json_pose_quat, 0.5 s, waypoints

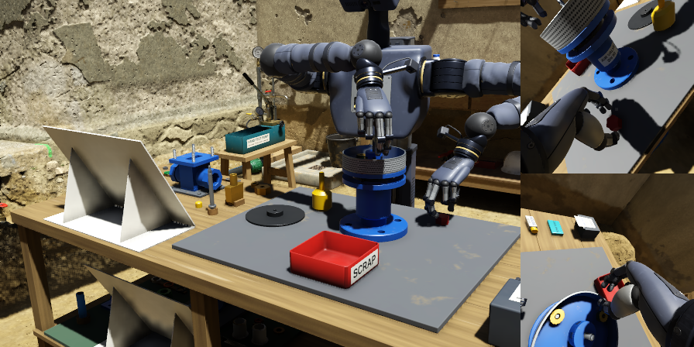R 583 172 236, 0 0 -100, 88 47 0, 21, tips 15 29 124, 23 65 125, 6 65 125, -10 40 66, -21 39 59. L 417 281 48, 0 0 -100, -86 52 0, 46, tips 15 -16 124, 24 -77 125, 6 -77 125, -10 -40 66, -22 -39 59. Camera 1776 532 536, -84 -47 -27, -48 88 -5
{"right": {"position": [0.583, 0.172, 0.236], "rotation": [0.000, -0.515, -0.857, 0.000], "gripper": 0.021, "thumb": [0.015, 0.029, 0.124], "index": [0.023, 0.065, 0.125], "middle": [0.006, 0.065, 0.125], "ring": [-0.010, 0.040, 0.066], "little": [-0.021, 0.039, 0.059]}, "left": {"position": [0.417, 0.281, 0.048], "rotation": [0.001, -0.491, 0.871, 0.000], "gripper": 0.046, "thumb": [0.015, -0.016, 0.124], "index": [0.024, -0.077, 0.125], "middle": [0.006, -0.077, 0.125], "ring": [-0.010, -0.040, 0.066], "little": [-0.022, -0.039, 0.059]}}

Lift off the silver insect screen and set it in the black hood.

{"right": {"position": [0.581, 0.172, 0.192], "gripper": 0.022, "little": [-0.021, 0.039, 0.060]}, "left": {"index": [0.024, -0.076, 0.125], "little": [-0.021, -0.039, 0.059]}}
